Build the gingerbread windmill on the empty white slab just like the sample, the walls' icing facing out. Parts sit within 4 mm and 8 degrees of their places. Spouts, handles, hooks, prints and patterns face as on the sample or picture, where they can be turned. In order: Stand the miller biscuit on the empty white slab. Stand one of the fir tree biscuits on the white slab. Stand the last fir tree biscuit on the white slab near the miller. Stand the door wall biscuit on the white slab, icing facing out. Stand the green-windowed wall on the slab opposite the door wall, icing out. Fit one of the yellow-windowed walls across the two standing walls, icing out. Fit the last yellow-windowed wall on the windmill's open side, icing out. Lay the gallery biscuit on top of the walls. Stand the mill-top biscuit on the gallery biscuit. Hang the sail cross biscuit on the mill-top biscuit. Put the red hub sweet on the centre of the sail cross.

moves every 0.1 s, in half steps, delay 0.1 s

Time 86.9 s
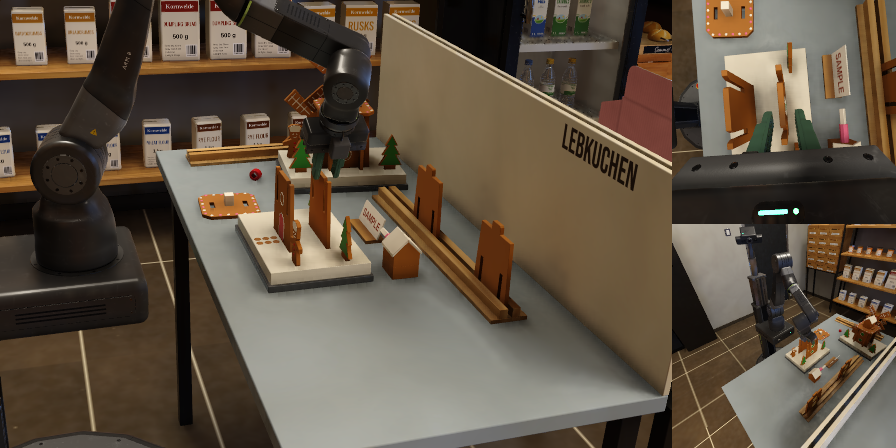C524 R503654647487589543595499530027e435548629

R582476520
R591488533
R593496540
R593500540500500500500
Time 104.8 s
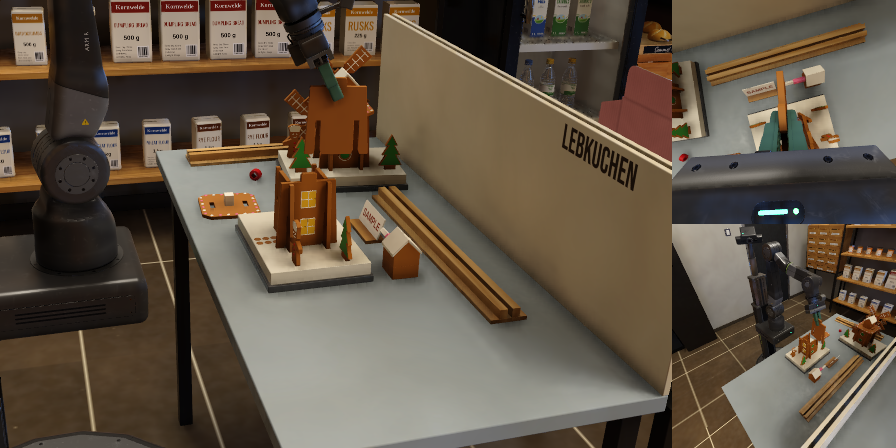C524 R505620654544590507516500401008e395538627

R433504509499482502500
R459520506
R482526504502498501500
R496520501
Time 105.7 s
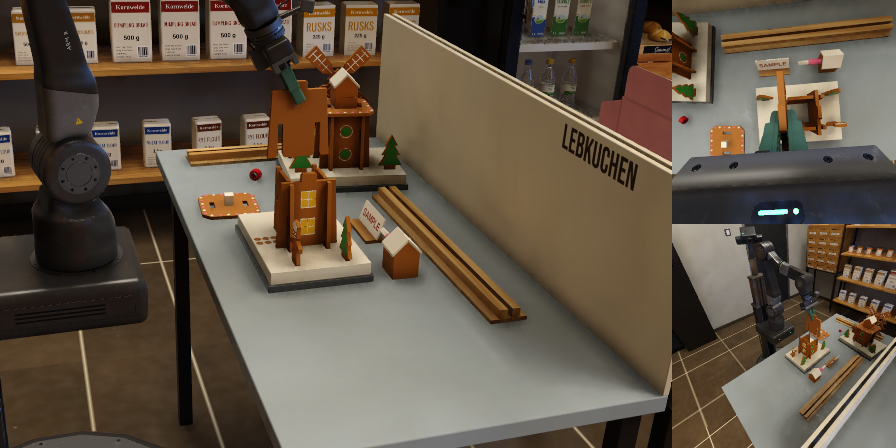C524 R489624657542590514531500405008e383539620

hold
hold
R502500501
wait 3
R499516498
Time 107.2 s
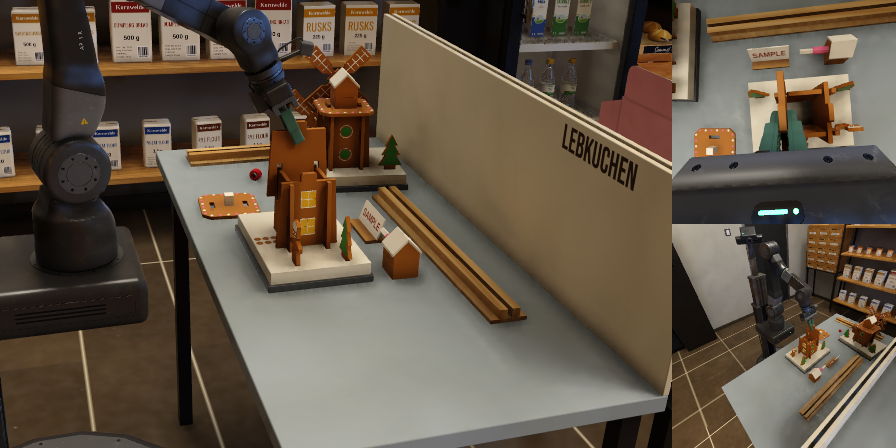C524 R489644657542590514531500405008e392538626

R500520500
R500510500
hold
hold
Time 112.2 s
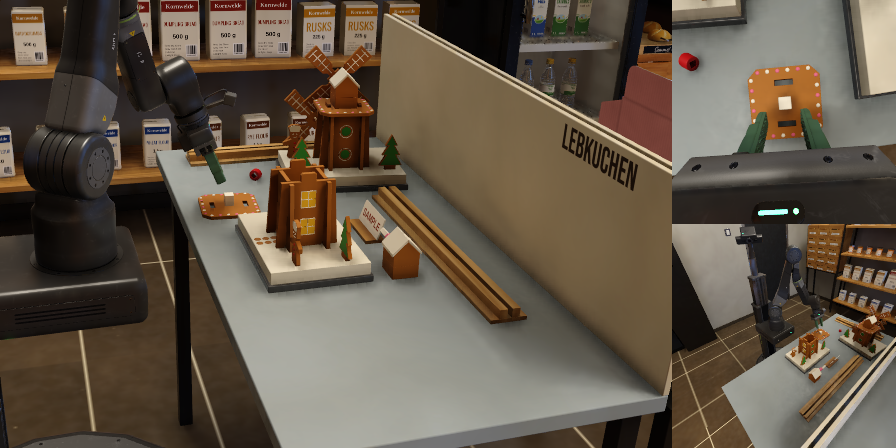C524 R448682703537593509523500403037e405546664

R515534500
R512532501500500500497
R510530501
R510524501500500500497
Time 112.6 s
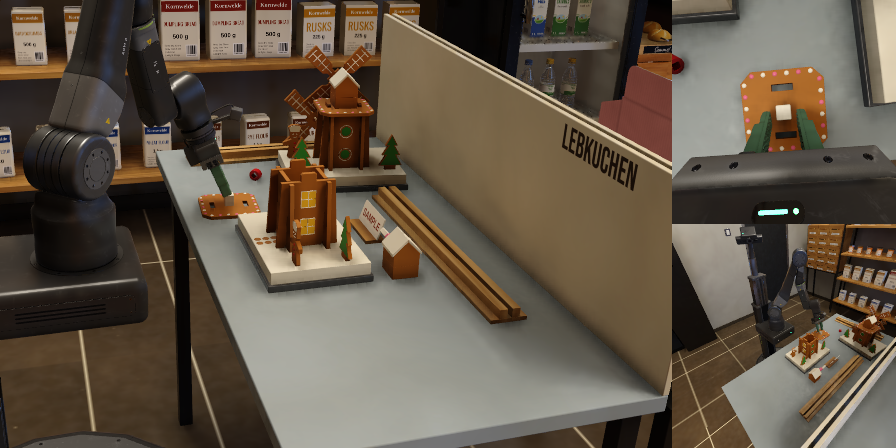C524 R451691703537593508523499403031e414552672

R508516500
R504510501502500501497
R502506499
R501502498500498500497
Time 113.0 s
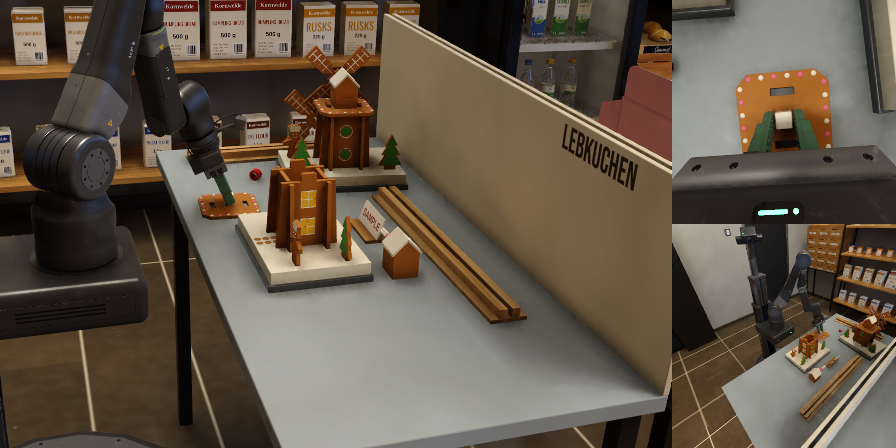C524 R452694703537593508523500403025e417554674

hold
R501498498500500500497
R501498498
R501498498500500500497
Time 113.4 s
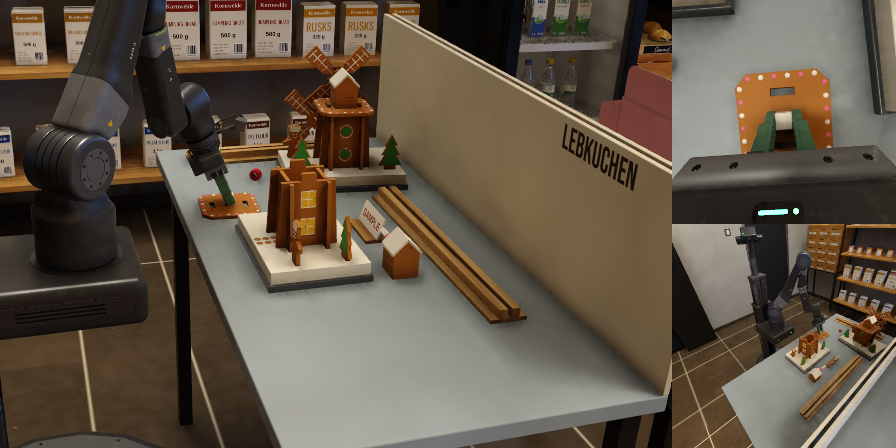C524 R452695703537593509524500403020e418554674

hold
hold
R498498499500500500496
R498498499500500500508
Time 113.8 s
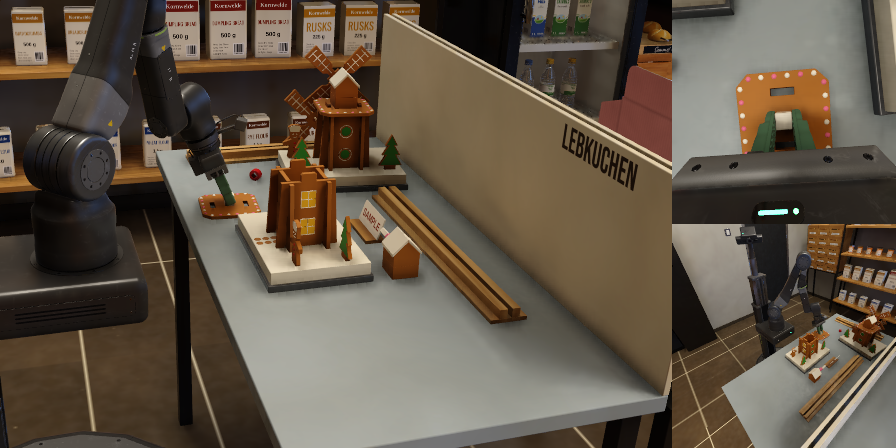C524 R453695703536593508524499403019e418554674

R499494498
R501488498
R501482498
R501476498500502500500
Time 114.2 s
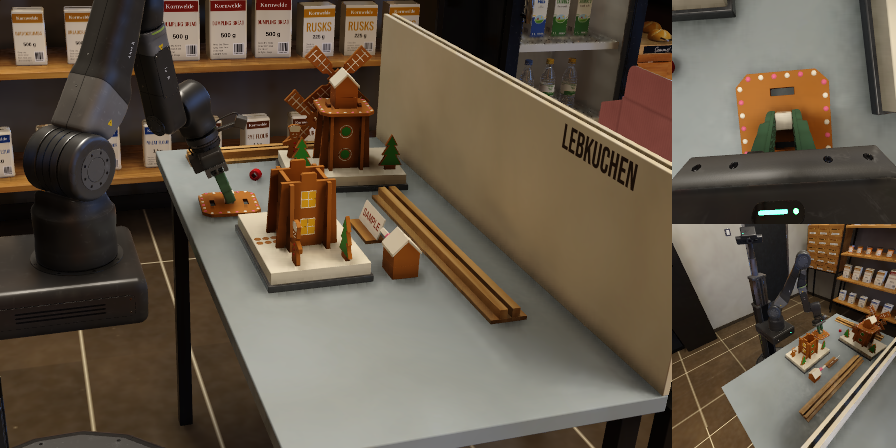C524 R453693703536593508524499403019e416553673

R501470496501504498500
R501466496501506498500
R502464494500508500500
R502460494500512500500
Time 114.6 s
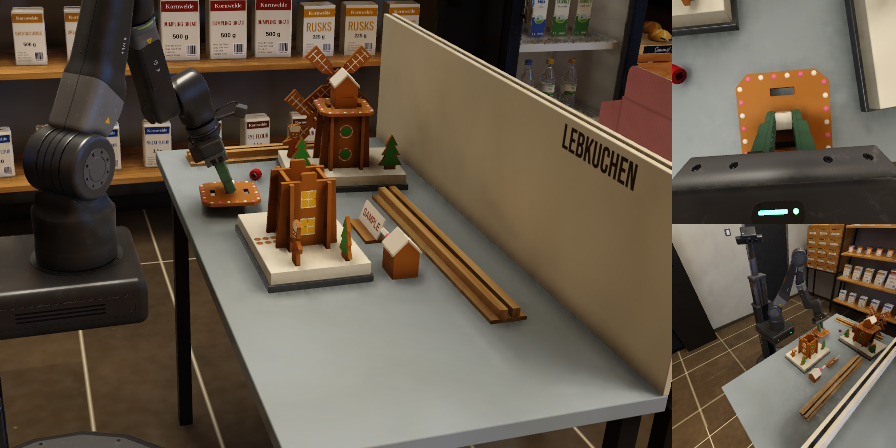C524 R453686703537593507520500402020e411550669

R507450489500522500500
R510442484500528500500
R514438477500534500500
R518436472500536500500
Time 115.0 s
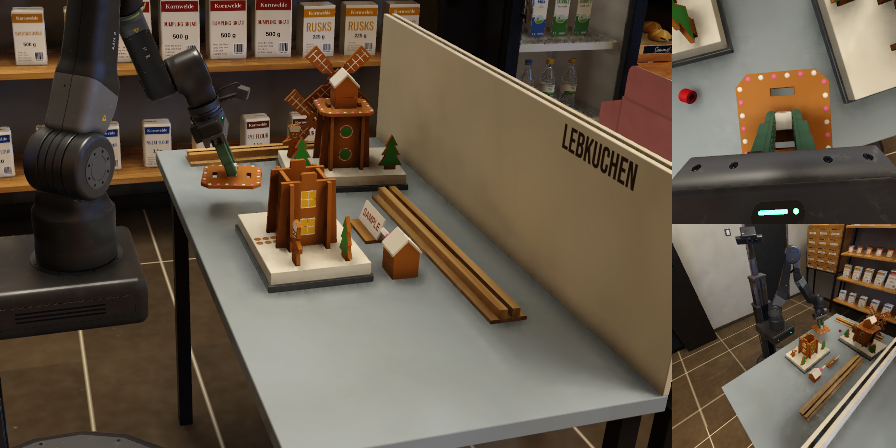C524 R455675700538593501503500400020e404545660

R521436466500538500500
R525438461500538500500
R530444456498538499500
R533450453499538498500
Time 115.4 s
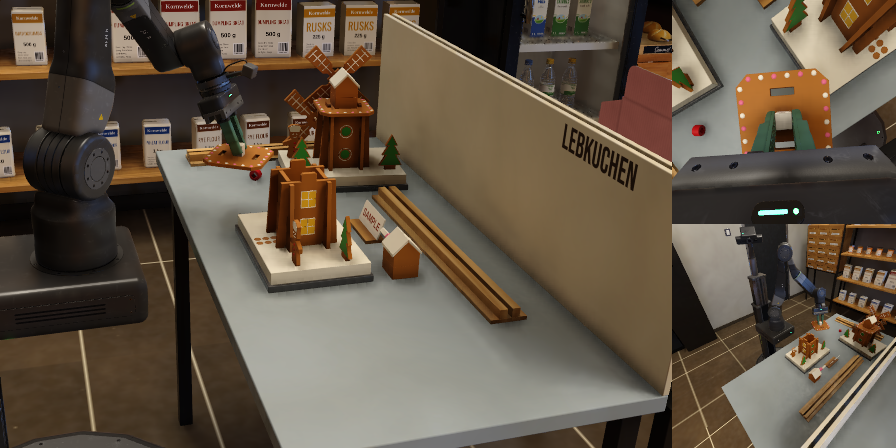C524 R459661693536593491475500403020e401541648

R536454452501536498500
R537456448500536500500
R539462446498538499500
R539466446498538499500
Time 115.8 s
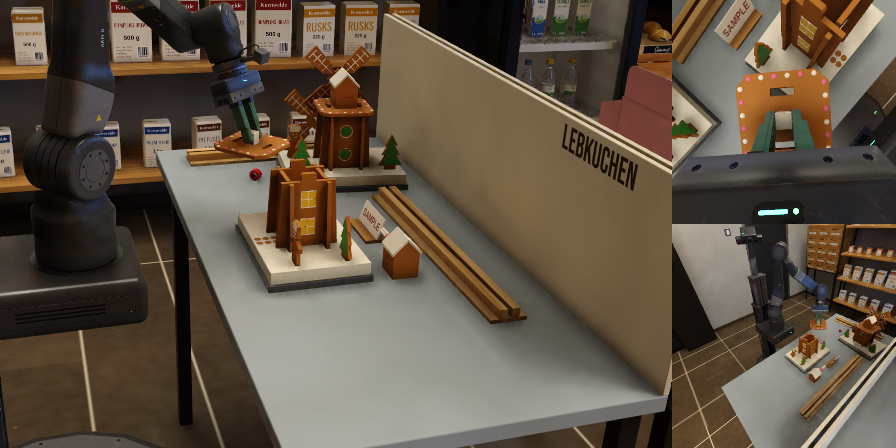C524 R467652682532593481448500414020e400540641

R542468445501538498500
R540470443501536498500
R540472443498536499500
R540474443498538499500
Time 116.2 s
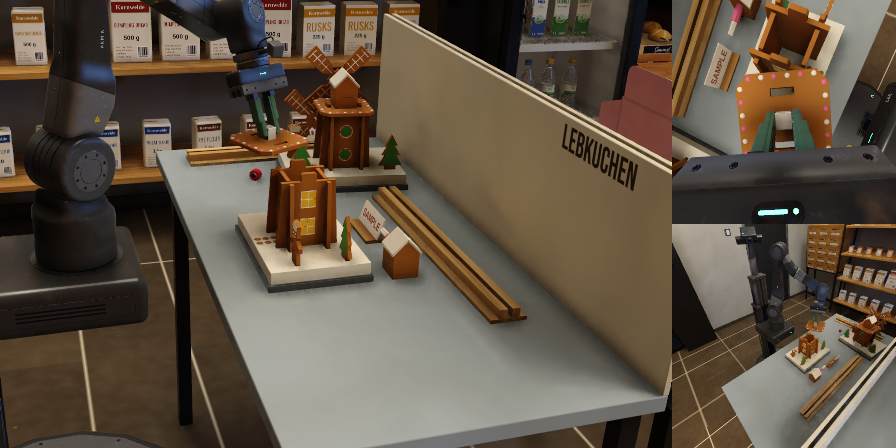C524 R476645669525593473426500433020e401540638

R540476443500538500500
R540478443500536500500
R543480441498534499500
R543484441498532499500
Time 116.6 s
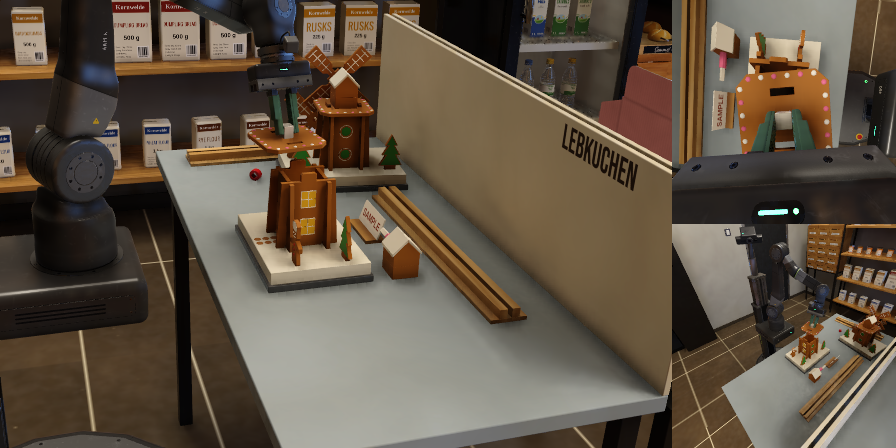C524 R485640657516593467410500456020e405540638

R536500452499522498500
R526514466501510498500
R513520481
R504518493
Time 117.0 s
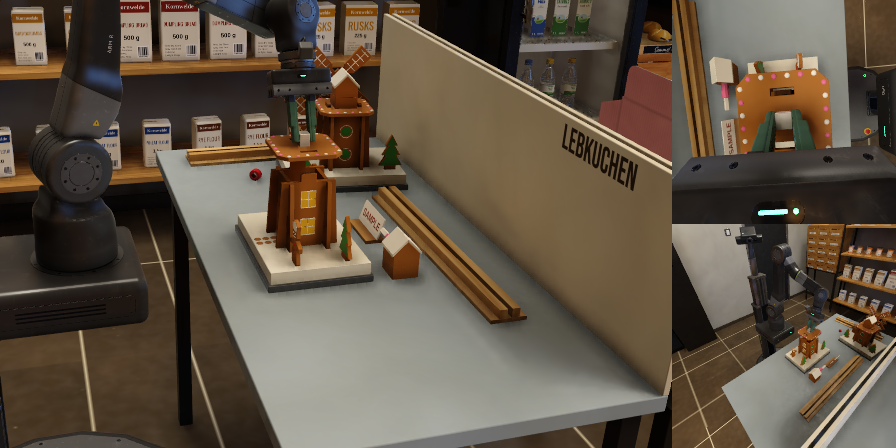C524 R493641647511593465405500469020e411541638

R498512499
hold
hold
hold
R498514501
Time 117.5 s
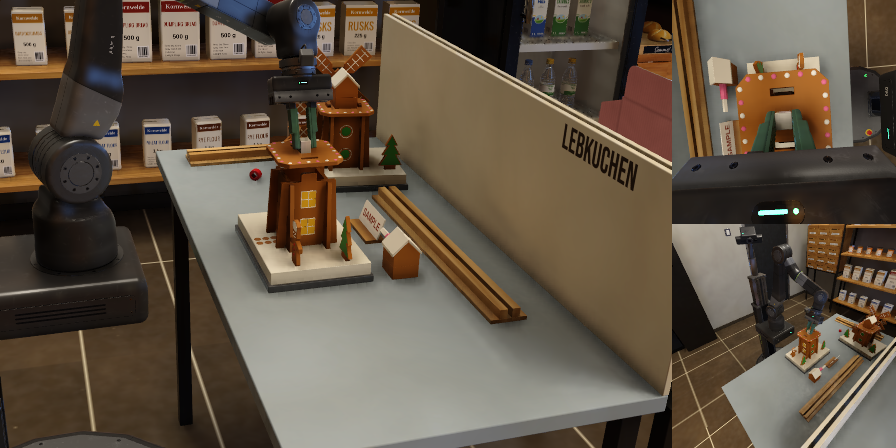C524 R493643647512593465405500469020e413541639

R498528501
R499526502498500501500
R498516501
R498510499
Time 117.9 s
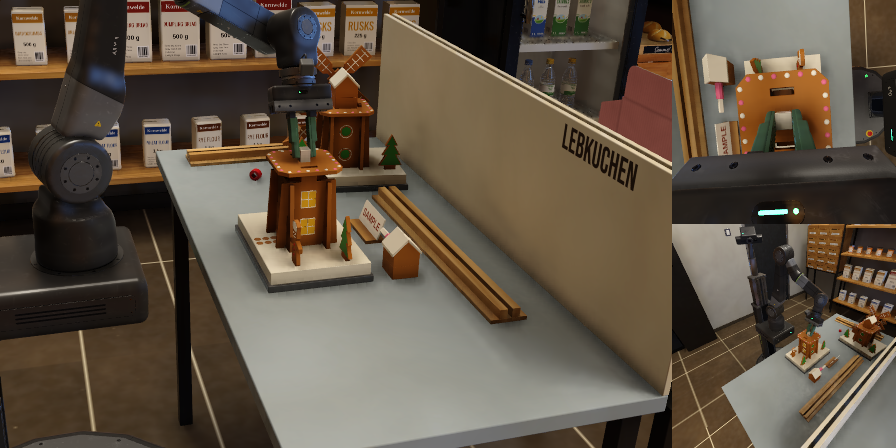C524 R493648647511592464405499469020e415542641

R498508499
hold
hold
hold
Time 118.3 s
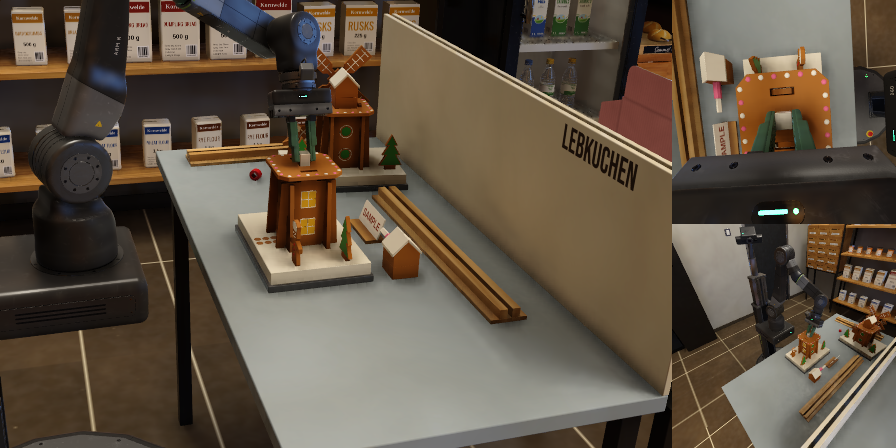C524 R493650647511592464405499469020e416543641

hold
hold
R499498498
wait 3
R498506499
R498512499
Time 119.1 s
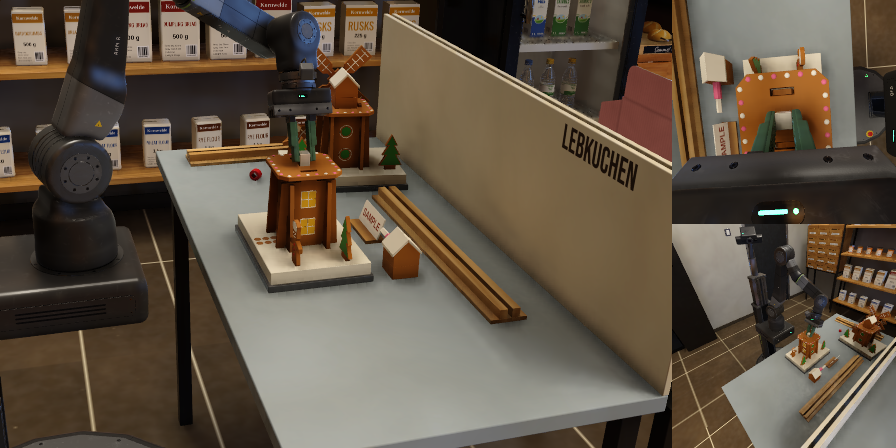C524 R493650647511593464405499469020e416543641

R498512499
R498510499500500500519
hold
hold
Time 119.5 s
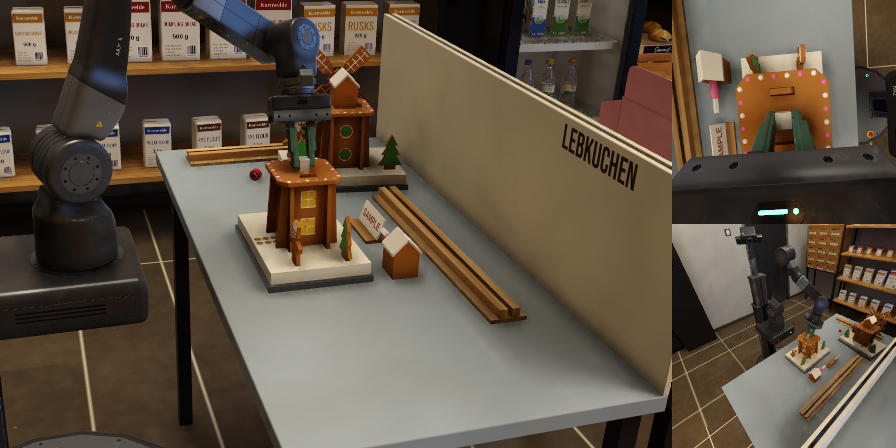C524 R492653647511592464405499469020e418543642

hold
hold
hold
hold
hold
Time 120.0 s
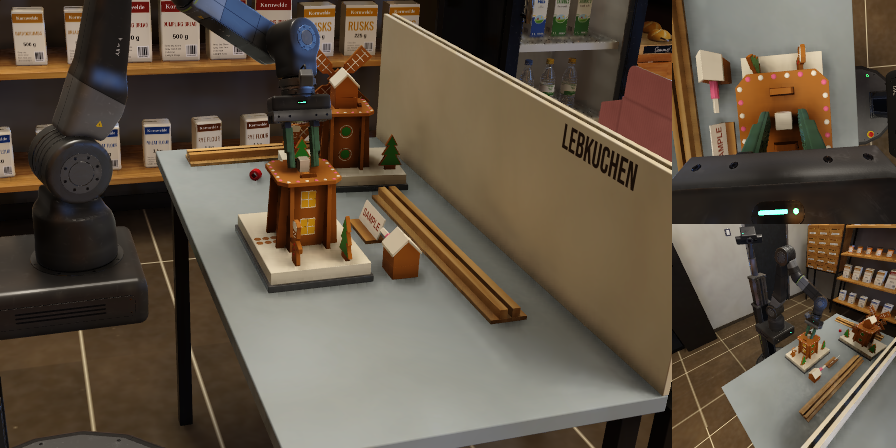C524 R492653647511592464405499469038e418543642

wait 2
R498482501
R498464506
R506446510
R518440511
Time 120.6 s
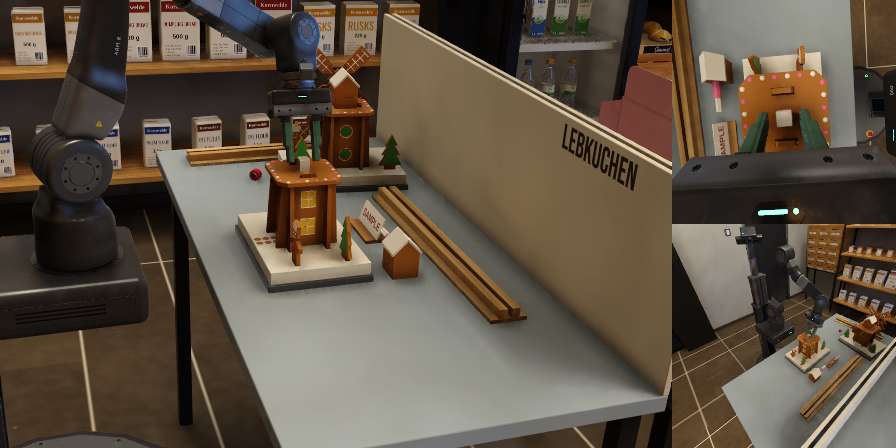C524 R492649648511592464405499469039e416542641

R551458503
R583482493499500498540
R597506487497500497540
R595520484496500499540
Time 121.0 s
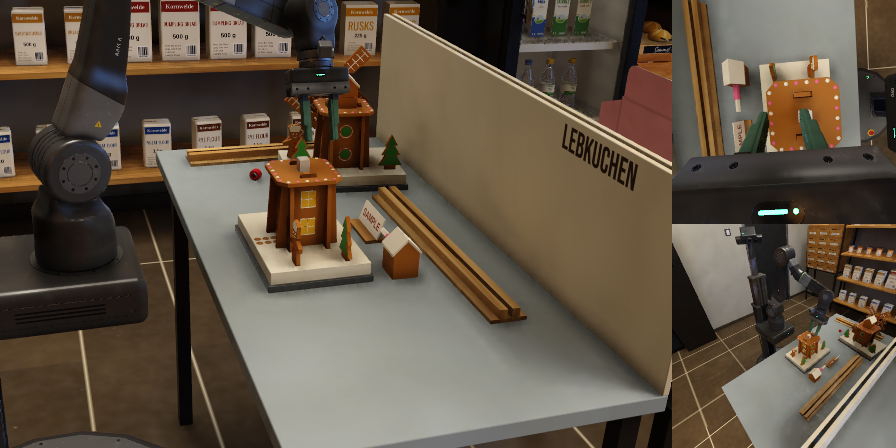C524 R503640649511592463405500469039e420544642

R590534483496500499540
R586542480497502497537
R578554480497502497500
R567566481497500497500
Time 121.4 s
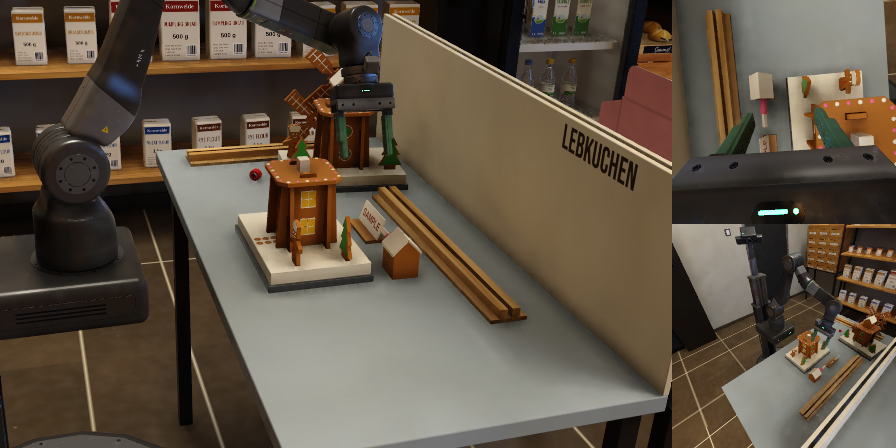C524 R524647645512591461405499470078e438552647

R553574481497500497500
R536578481497500497500
R521574483
R509562488
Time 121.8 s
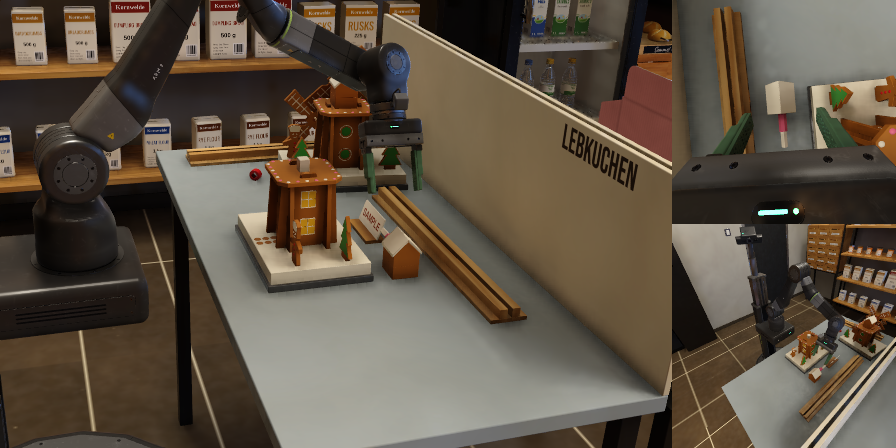C524 R536663641512590458404499471080e453561650

R502542492
R499524496
R499512498
hold
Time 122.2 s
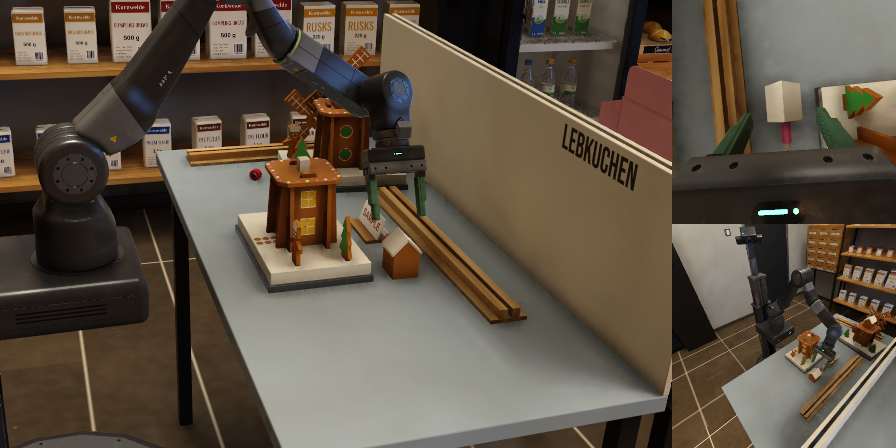C524 R538673639513590458404500470080e458566651

hold
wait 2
R500512494500500500497
R504526486500500500496
R505540481
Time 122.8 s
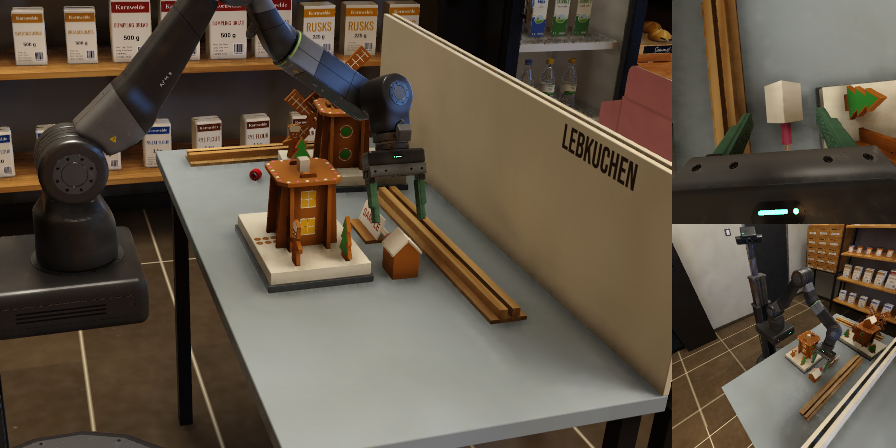C524 R538675638513590458404500470080e459566651

R504548478
R506546479501500498497
R506540479
R502528484500500500497
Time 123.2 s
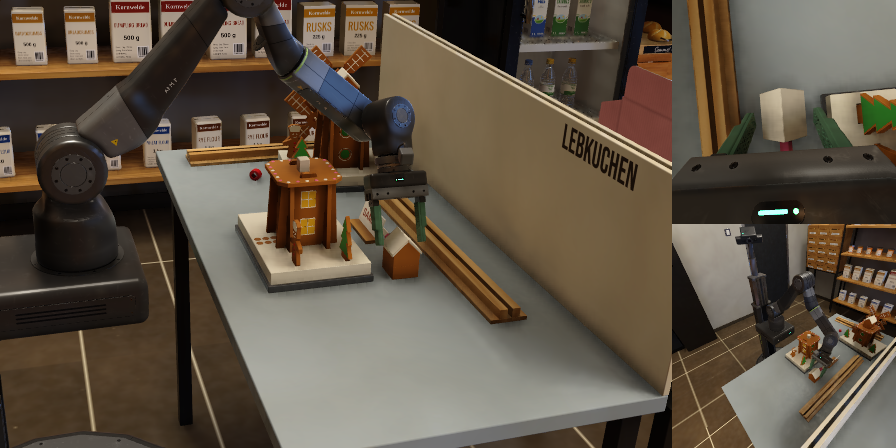C524 R540685634513590458404500470073e464571650

R500518492
R499508496500500500497
hold
R498498499500500500497
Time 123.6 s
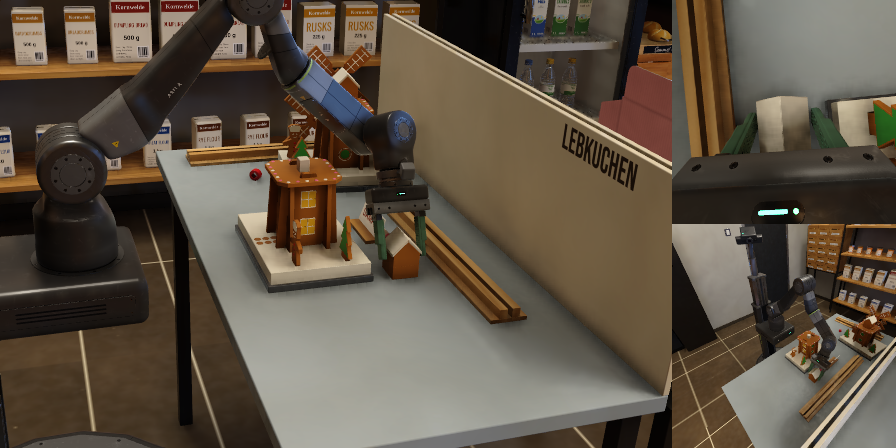C524 R540690631513590458404500471067e467574649

hold
R498498499500500500497
R498498499
R498498499500500500497
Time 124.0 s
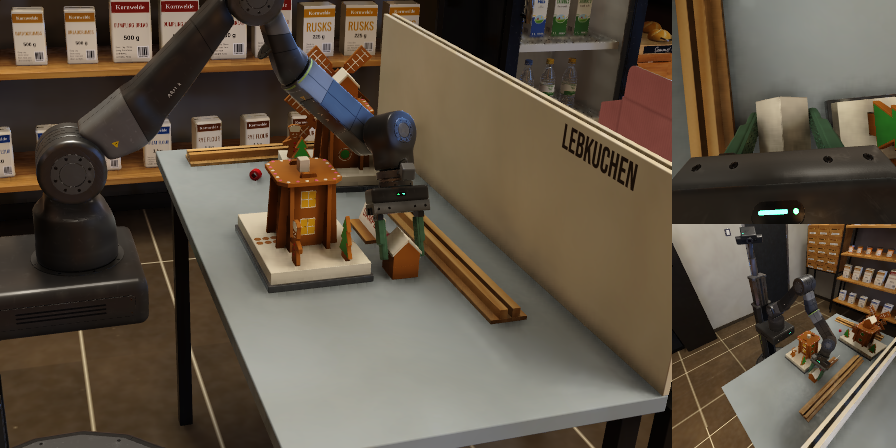C524 R540690631513590458404500471061e467574649

hold
R498498499501500498497
hold
hold
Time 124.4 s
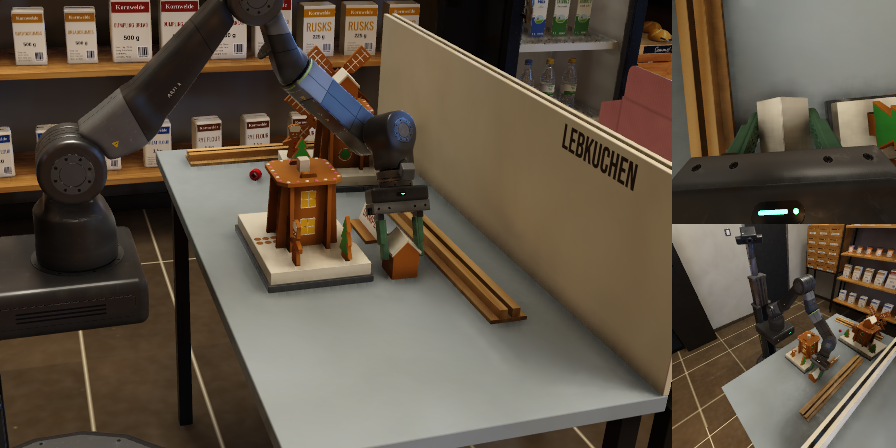C524 R540690631513590458404500471057e467573649

hold
R500480500500498500500
R500458500500496500500
R498436501500486500500
R497426503500476500500
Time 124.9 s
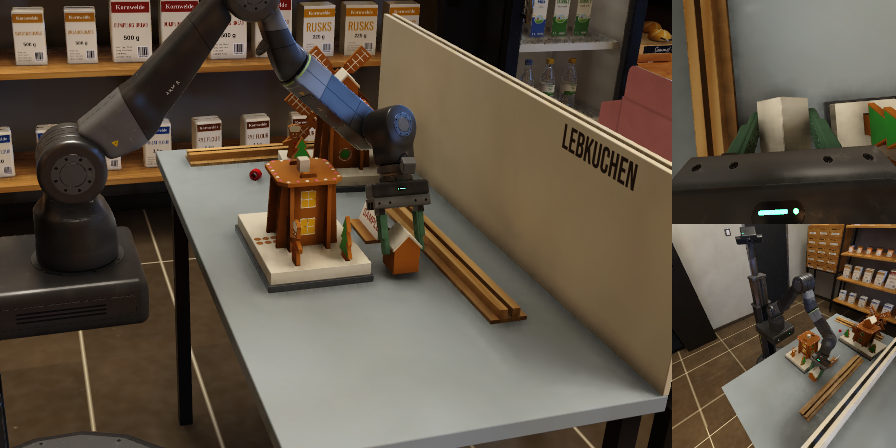C524 R540685631514590459405500469057e465571648

R497426503500470500500
R497430503500464500500
R495432503500462500500
R493432502500464500500
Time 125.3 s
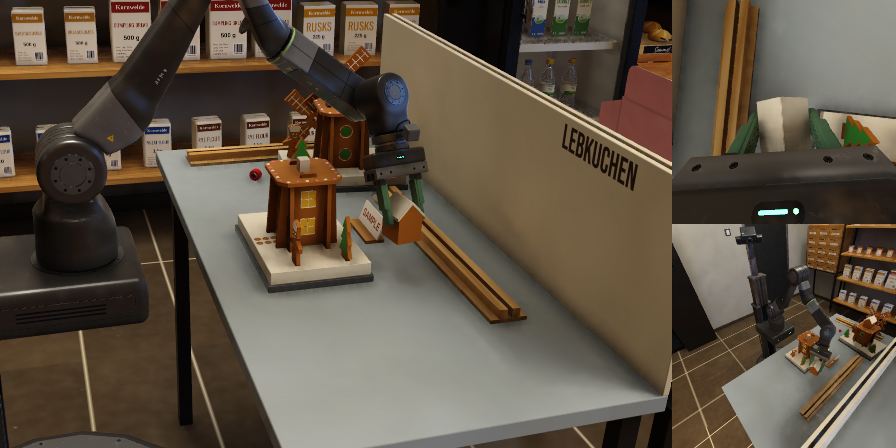C524 R540670632523590463414500448057e454561645

R491434504498464499500
R490434508498462499500
R485434508500462500500
R481434507500464500500
